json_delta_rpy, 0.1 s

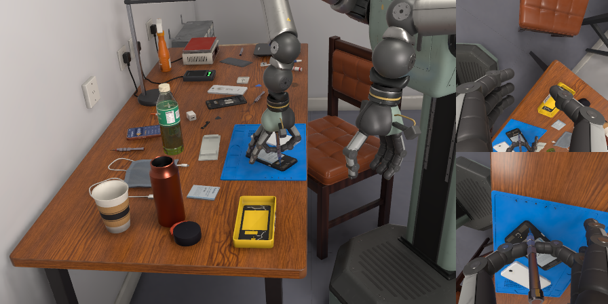R 466 -98 67, -3 -9 -100, 95 -30 0, 5, tips 0 -13 129, 23 81 144, 0 10 131, -23 81 144. L 472 292 216, 18 0 -98, 98 -1 18, 52, tips 0 36 145, 23 -34 146, 0 -34 146, -23 -34 146. Base. Camera 1056 971 770, -33 -80 -49, -90 42 -8

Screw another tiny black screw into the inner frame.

{"right": {"position": {"x": 0.0, "y": 0.3, "z": -2.6}, "grip": 0.00}, "left": {"grip": 0.41}}
